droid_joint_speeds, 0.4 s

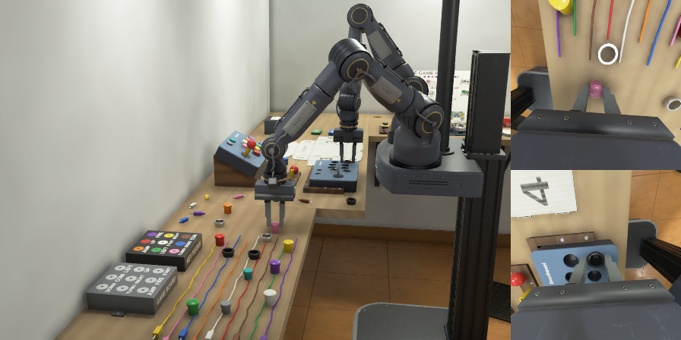R joints 0 34 -8 139 -76 16 -21, 285 -217 58, 0 0 -100, -100 -1 0, 32. L joints 35 45 9 91 -39 40 -89, 461 413 32, 0 0 -100, 100 1 0, 26. Torso joints 569. Base. Camera 197 1953 640, 20 -94 -28, -98 -20 -2

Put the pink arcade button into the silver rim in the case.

[0.03, -0.02, 0.04, 0.00, 0.07, 0.03, -0.07, 0.57, 0.00, 0.00, 0.00, 0.00, 0.00, 0.00, 0.00, 1.00, 0.000, 0.000, 0.000, 0.000]
